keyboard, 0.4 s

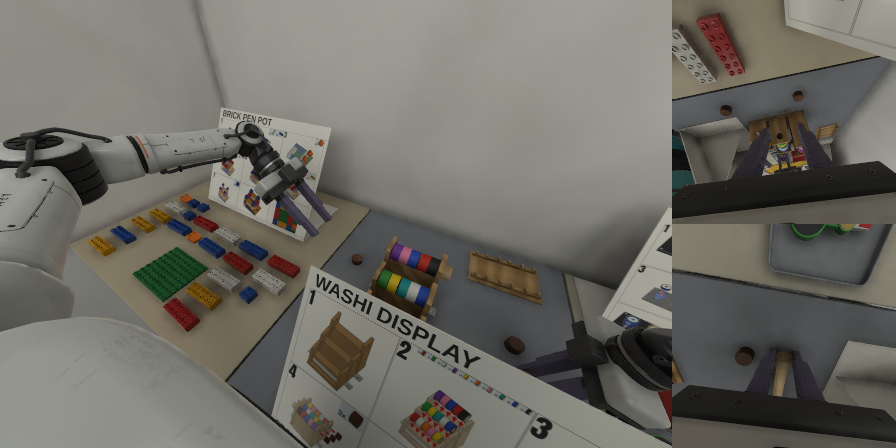R 361 495 137, -23 96 13, -51 0 -86, 31. L -41 360 439, 62 72 -31, 52 -9 85, 50. Base. Camera 514, 0 63 77, 100 0 0

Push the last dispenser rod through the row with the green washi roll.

R> d3 r64 w22 i5 e1 l1 x9
